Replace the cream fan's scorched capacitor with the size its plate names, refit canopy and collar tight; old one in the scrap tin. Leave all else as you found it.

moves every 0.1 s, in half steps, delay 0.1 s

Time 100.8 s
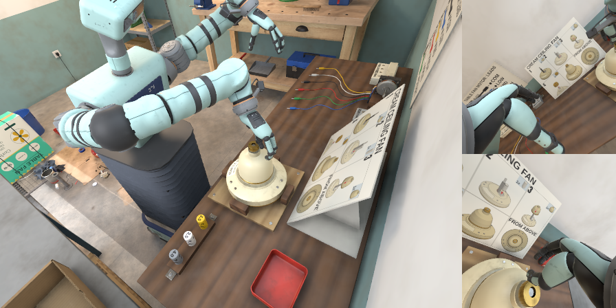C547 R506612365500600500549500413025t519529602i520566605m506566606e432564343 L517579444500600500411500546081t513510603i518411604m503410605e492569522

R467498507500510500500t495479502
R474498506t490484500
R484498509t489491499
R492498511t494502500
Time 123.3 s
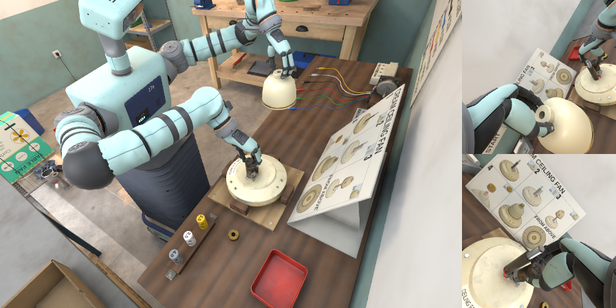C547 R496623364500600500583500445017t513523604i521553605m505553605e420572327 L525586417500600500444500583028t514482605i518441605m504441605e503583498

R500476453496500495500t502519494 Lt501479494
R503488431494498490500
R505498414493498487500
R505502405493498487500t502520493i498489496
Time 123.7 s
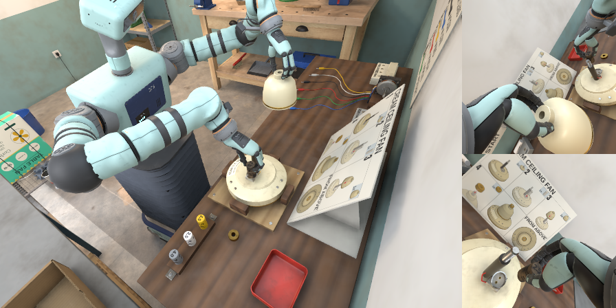C547 R497619354504600498583496445017t513523604i521553606m505554605e415571323 L525586417500600500444500583028t513482605i518441605m504441605e504583498

R506504404490498488500t502522493
R508504404490498488500t503524491i497488495m499489495
R507504406491498486500t503526490i497487495m499488495
R504508407489496483500
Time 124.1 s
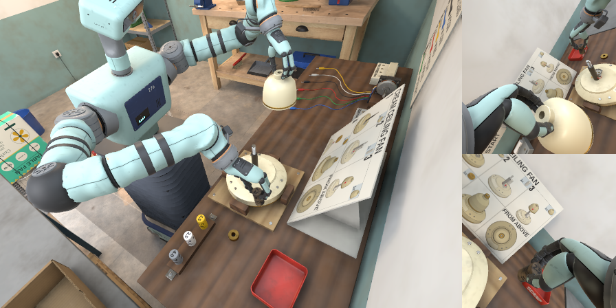C547 R500620332513599492584485447017t513523604i521552605m505554605e406575317 L525586417500600500444500583028t513482605i518441605m504441605e504583498

R503512409488496480500
R506520417491498486500
R507528424
R506538433499500497500
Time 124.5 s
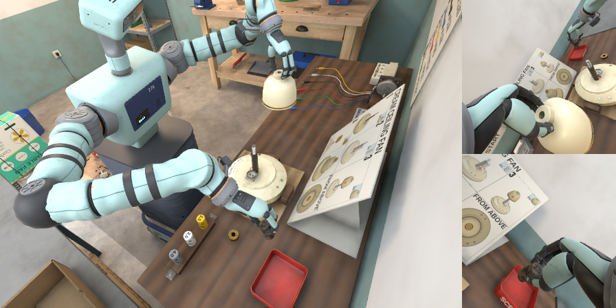C547 R502623312524596486582472451017t513524604i520552605m504553605e399581313 L525586417500600500444500583028t513482605i518441605m504441605e504583498

R504546441
R502546454
R502542467
R501530478498500499500
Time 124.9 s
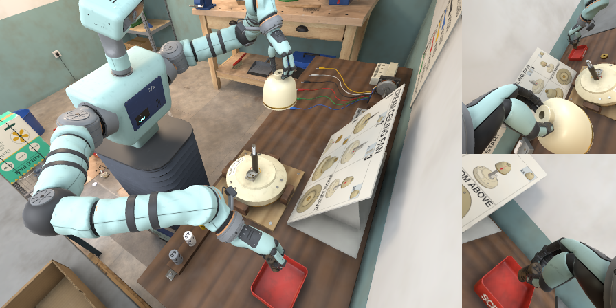C547 R504633298525596486582471451017t513524604i520552605m504553605e399587312 L525586417500600500444500583028t513482605i518441605m504441605e504583498

R500520487t502519493i498490496m501491496
Rt502518494i498490497
R499500502
Rt502519494m500492497
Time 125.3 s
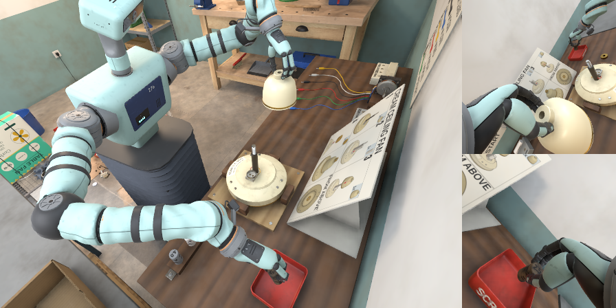C547 R504639295525596485582471451017t513523604i520553605m505553605e400591312 L525586417500600500444500583028t513482605i518441605m504441605e503583498

hold
hold
hold
R498494504
hold
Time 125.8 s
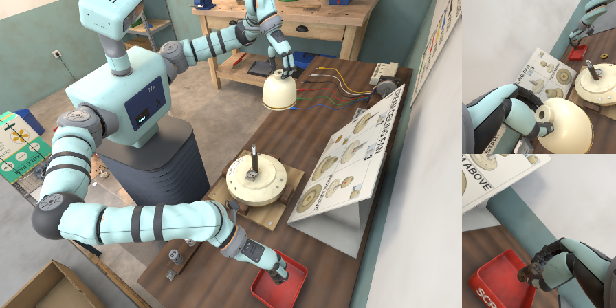C547 R504639295525596485582471451018t513523604i520553606m506554605e400591312 L525586417500600500444500583028t513482605i518441605m504441605e503583498

hold
hold
R500506504
R500518504
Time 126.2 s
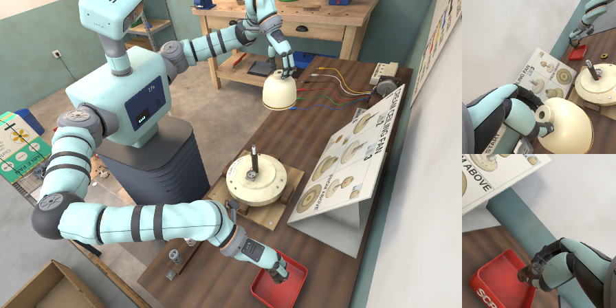C547 R504639295525596485582471451018t513523604i520553606m506554605e400591312 L525586417500600500444500583028t513482605i518441605m504441605e504583498

R500526504
R500530504
R499528506
R499522506
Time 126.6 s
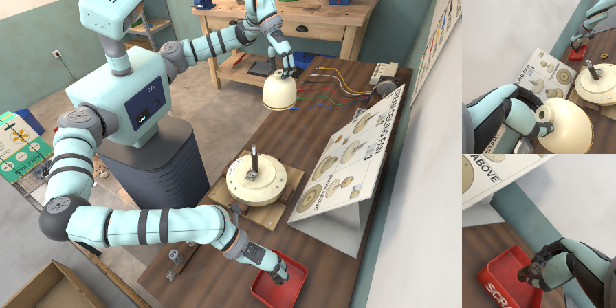C547 R505646296525596485582471451018t513523604i520553606m506554605e401594313 L525586417500600500444500583028t513482605i518441605m504441605e504583498

R500514504
R498506504
hold
R497498501
